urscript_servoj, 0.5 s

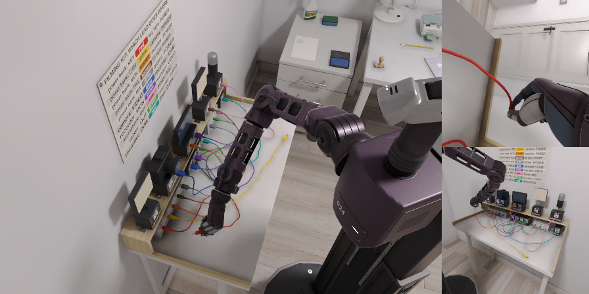R joints 6 68 -52 102 -23 5 12, 409 -255 907, 73 -6 -68, 8 100 0, 0, tips 12 33 104, 14 52 106, 6 37 57, -8 34 51, -16 30 48. Torso joints 823. Base. Camera 556 296 2048, -22 -58 -78, -93 36 0
servoj([0.1072, 1.1911, -0.9043, 1.7821, -0.4066, 0.0854, 0.2114])
rq_move(255)
set_thumb([0.012, 0.033, 0.104])
set_index([0.014, 0.052, 0.106])
set_middle([0.006, 0.037, 0.057])
set_ring([-0.008, 0.034, 0.051])
set_little([-0.016, 0.030, 0.048])
set_torso([0.823])
set_base([0.000, 0.000, 0.0000])

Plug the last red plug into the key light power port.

servoj([0.2670, 1.1709, -0.8978, 1.9279, -0.1102, -0.5340, 0.2662])
set_thumb([0.014, 0.051, 0.096])
set_index([0.016, 0.035, 0.100])
set_middle([0.006, 0.036, 0.058])
set_ring([-0.008, 0.034, 0.052])
